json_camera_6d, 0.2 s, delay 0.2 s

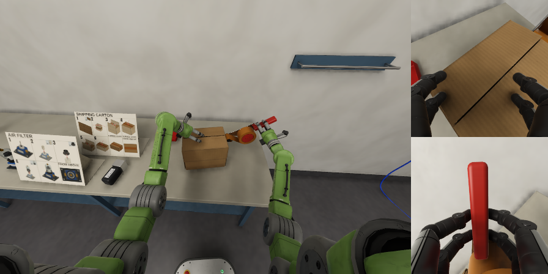R 331 -73 816, -11 -69 71, 51 57 64, 15, tips 18 -15 145, 18 16 146, -18 16 146, -18 -14 146. L -71 -19 814, 39 19 90, 79 44 -44, 100, tips 18 58 146, 18 -58 147, -18 -61 146, -18 60 146. Base. Head -3 44. Camera 774, 0 -72 -70
{"right": {"position": [0.331, -0.073, 0.816], "rotation": [0.852, -0.437, -0.289, 0.511, 0.575, 0.639], "gripper": 0.015, "thumb": [0.018, -0.015, 0.145], "index": [0.018, 0.016, 0.146], "middle": [-0.018, 0.016, 0.146], "ring": [-0.018, -0.014, 0.146]}, "left": {"position": [-0.071, -0.019, 0.814], "rotation": [0.474, -0.880, -0.024, 0.787, 0.436, -0.436], "gripper": 0.100, "thumb": [0.018, 0.058, 0.146], "index": [0.018, -0.058, 0.147], "middle": [-0.018, -0.061, 0.146], "ring": [-0.018, 0.060, 0.146]}, "base": [0.000, 0.000, 0.000], "head": [-0.054, 0.767]}

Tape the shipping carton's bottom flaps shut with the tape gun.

{"right": {"position": [0.313, -0.073, 0.814], "rotation": [0.856, -0.433, -0.284, 0.505, 0.577, 0.642], "gripper": 0.000, "thumb": [0.018, 0.017, 0.127], "index": [0.017, -0.029, 0.113], "middle": [-0.019, -0.030, 0.112], "ring": [-0.019, 0.025, 0.121]}, "left": {"position": [-0.070, -0.013, 0.818], "rotation": [0.478, -0.878, -0.019, 0.782, 0.435, -0.446], "gripper": 0.100, "thumb": [0.018, 0.058, 0.146], "index": [0.018, -0.058, 0.147], "middle": [-0.018, -0.052, 0.147], "ring": [-0.018, 0.057, 0.147]}, "base": [0.000, 0.000, 0.000], "head": [-0.054, 0.767]}
